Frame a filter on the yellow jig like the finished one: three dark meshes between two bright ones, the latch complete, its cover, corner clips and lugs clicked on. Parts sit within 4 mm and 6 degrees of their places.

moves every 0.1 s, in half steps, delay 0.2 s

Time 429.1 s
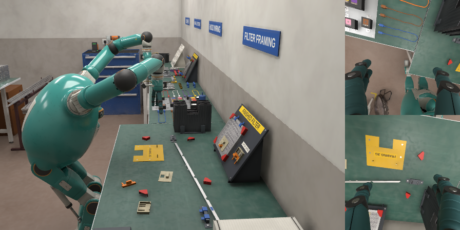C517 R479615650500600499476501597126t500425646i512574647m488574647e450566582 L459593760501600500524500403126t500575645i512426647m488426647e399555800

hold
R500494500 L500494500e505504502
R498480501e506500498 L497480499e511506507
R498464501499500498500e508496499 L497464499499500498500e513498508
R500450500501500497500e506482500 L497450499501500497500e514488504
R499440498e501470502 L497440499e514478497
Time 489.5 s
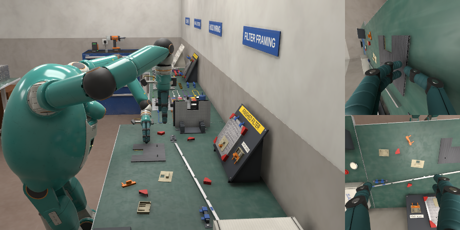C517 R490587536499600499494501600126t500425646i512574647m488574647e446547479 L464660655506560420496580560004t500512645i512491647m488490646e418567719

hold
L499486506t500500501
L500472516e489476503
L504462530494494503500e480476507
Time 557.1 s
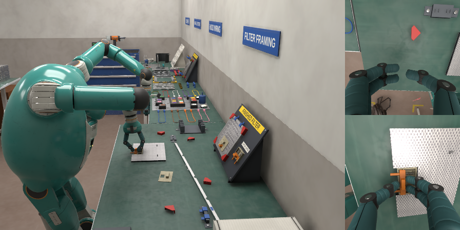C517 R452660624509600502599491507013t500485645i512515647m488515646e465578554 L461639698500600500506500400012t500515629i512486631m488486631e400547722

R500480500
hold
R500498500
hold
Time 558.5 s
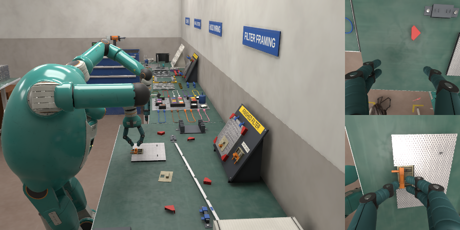C517 R452653624509600502599490507013t500485646i512514646m488515646e465574553 L461639698500600500506500400105t500562648i512439649m488439649e400547722

hold
Lm500499500
R502498492 L503502490500502500500t500489500i500510500m500509500
R504496475499500502500 L506502472t500487500i500512500m500513500
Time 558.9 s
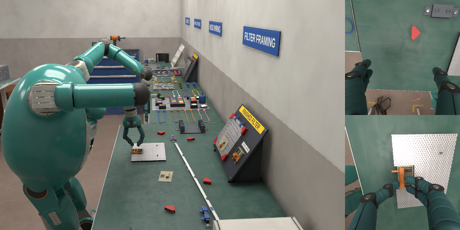C517 R452653624509600502599490507013t500485646i512514646m488515646e465574553 L461639698500600500506500400126t500575645i512426647m488427646e400547722

R511494451 L513504448500504500500t500489500i500511500
R515492426 L518506425500506500500t500492499i500510499m500511499
R519490410499500502500 L520508409500508500500t500494500i500511500m500512500
R520490400 L522510396498510499500t500494500i500511500m500512500e577490462
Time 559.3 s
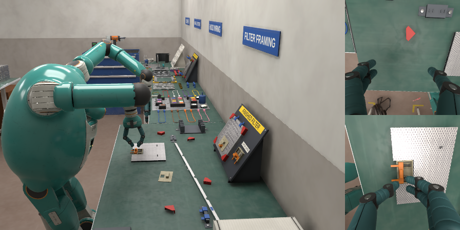C517 R453652618509600502599491507013t500485646i512514646m488515646e467573548 L463640692500600500504500400108t500563646i512437647m488438647e404547721

R521488395498500504500 L523510392498510499500t500494500i500512500m500513500
R521488395 L524508393500508500500t500493500i500511500m500512500
R522488396498500504500 L522510393500508500500t500493500i500511500m500512500
R522488396 L524510393498510499500t500492500i500512500m500512500e578498436
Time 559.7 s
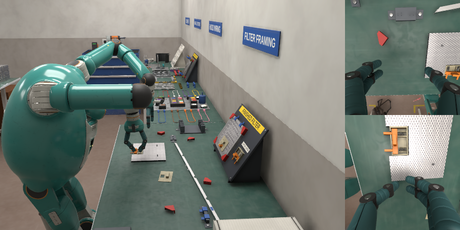C517 R457650598508600502599492507013t500485646i512514646m488515646e469569527 L468642671500600500498500400088t500556646i512450647m488452646e420545714

R521486398499500502500 L524508393498510499500t500491500i500512500m500505500
R521488398499500502500 L523508394500508500500t500491500i500505500m500505500
R520490397498500504500 L522510393500508500500t500491500i500505500m500504500
R521488395498500504500e449474406 L524510393498508499500t500489500
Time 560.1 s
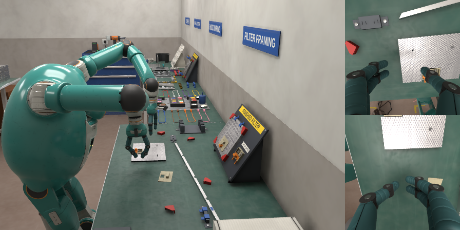C517 R461647575506600502600494507013t500485646i512514646m488515646e465565504 L473644647500600500491500400065t500547646i512463647m488464646e437546700

R522486396e442472414 L523508394498510499500t500498500i500504500
R521486398499500502500e437476420 L523508394500510500500t500498500i500501500m500501500
R521486398498500504500 L524508393500508500500t500498500i500502500m500501500
R522488396 L523510394498508499500t500493499i500504499m500504499
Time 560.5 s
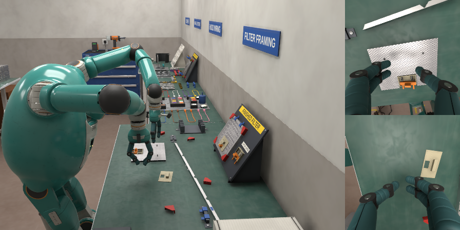C517 R466645553504600501600496507013t500485646i512514646m488515646e453560483 L478646624500600500484500401051t500536646i512468647m488468647e451549682

R521490395 L523510394498510499500t500499500i500500499m500501500e528522406
R521488395499500502500 L523510394500510500500t500499500i500499500m500499500e523522403
R520488400498500504500 L523510394501508498500e516528404
R519488406 L523510394498508499500e509534405
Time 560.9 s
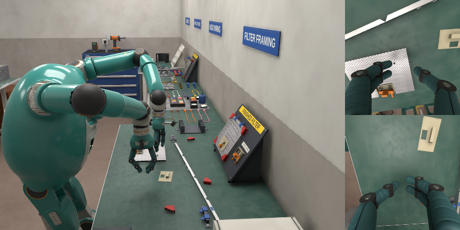C517 R470642530502600501600498507013t500485646i512514646m488515646e438556468 L483648601500600500478500403045t500533645i512471646m488470646e459554662

R518488421 L524506397498508499500i500499500
R512494440499500502500 L521508402498508499500
R507496465 L516508420499508497500
R503498486 L515506440499506497500
